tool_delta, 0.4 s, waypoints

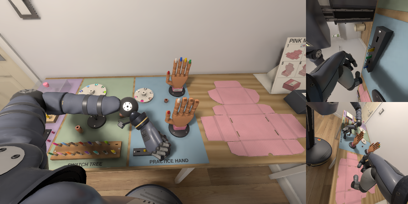R 514 275 159, 0 100 0, -92 0 40, 14, tips 17 26 106, 17 67 108, 7 44 74, -10 40 66, -21 39 59. L 58 499 186, 79 62 3, -4 0 100, 7, tips 17 -31 106, 18 -63 108, 7 -43 74, -10 -40 66, -21 -39 60. Base. Head 19 50. Camera 551, 0 77 64, 100 0 0

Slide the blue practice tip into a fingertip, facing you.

R500500500t500500500i500500500m500500499l500500500 L521500517500499500501t500500500i500500500m500500500l500500500 B500500500 E500500
